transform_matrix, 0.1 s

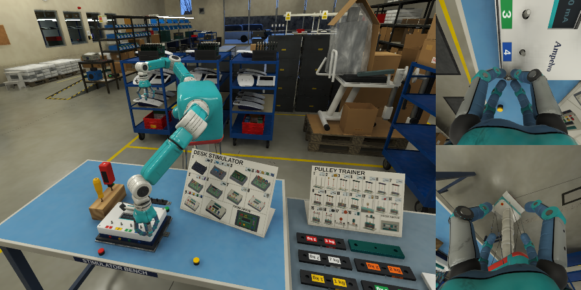R 359 -360 322, -1 0 -100, -100 -1 1, 72, tips 0 -43 123, 43 0 123, 0 43 123, -43 0 123. L 269 722 81, 1 0 -100, 41 -91 0, 16, tips 0 15 123, 15 0 124, 0 -15 123, -14 0 123. Base. Camera 82 1439 800, -12 -88 -45, -99 15 -2
right matrix: 0.006 -1.000 -0.007 0.359 -1.000 -0.006 -0.002 -0.360 0.002 0.007 -1.000 0.322; gripper: 0.072; thumb: 0.000 -0.043 0.123; index: 0.043 0.000 0.123; middle: 0.000 0.043 0.123; ring: -0.043 0.000 0.123
left matrix: 0.914 0.406 0.010 0.269 0.406 -0.914 0.001 0.722 0.009 0.003 -1.000 0.081; gripper: 0.016; thumb: 0.000 0.015 0.123; index: 0.015 0.000 0.124; middle: 0.000 -0.015 0.123; ring: -0.014 0.000 0.123
base: 0.000 0.000 0.000

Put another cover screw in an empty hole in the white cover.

left matrix: 0.914 0.406 0.010 0.269 0.406 -0.914 0.001 0.721 0.009 0.003 -1.000 0.088; thumb: 0.000 0.014 0.123; index: 0.014 0.000 0.124; middle: 0.000 -0.014 0.123; ring: -0.014 0.000 0.124
